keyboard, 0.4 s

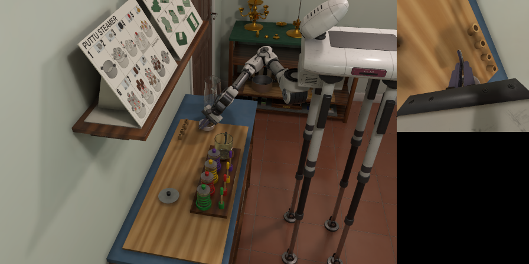R -8 1258 1725, -61 79 -2, -71 -53 47, 7. Base. Camera 2113, -1 60 80, 100 2 0

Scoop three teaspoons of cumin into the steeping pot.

> d27 f2 w2 i1 x7
